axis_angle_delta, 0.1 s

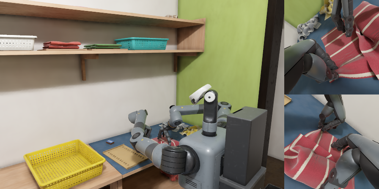R 490 -197 50, 3 -1 -100, 96 -26 3, 96, tips 17 -18 119, 29 107 123, 6 112 122, -19 112 118. L 639 -168 25, 4 -1 -100, 6 100 -1, 0, tips 16 -31 126, 23 -46 123, 6 -47 125, -13 -48 121. Base. Camera -389 834 663, 72 -67 -20, -69 -73 -2

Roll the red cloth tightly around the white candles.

right position: 0.2 -0.3 1.5; rotation: 0.02 0.02 -1.00 0.5; gripper: 9.6; thumb: 0.0 0.0 0.0; index: 0.0 0.4 -0.3; middle: 0.0 0.0 0.0; ring: 0.0 0.0 0.0
left position: 0.0 0.0 0.0; gripper: 0.0; thumb: 0.3 -2.3 -0.7; index: -0.1 0.5 -0.2; middle: 0.0 0.3 -0.2; ring: -0.1 -0.1 0.0
